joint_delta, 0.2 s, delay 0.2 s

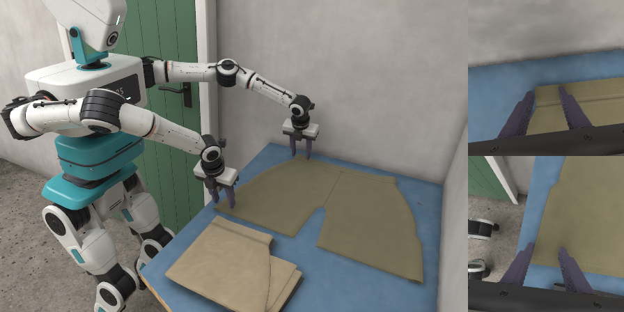R joints 108 2 -132 81 -46 38 -38, 483 66 828, 0 35 -94, 100 -1 0, 50. L joints 92 33 -122 39 95 -74 -83, 609 493 825, 0 34 -94, 100 0 0, 50. Torso joints 327. Base. Camera 934 -745 1533, -40 77 -50, 89 46 1

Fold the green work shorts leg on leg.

R496499498499498497500500 L491498502496498506500500 B500500500
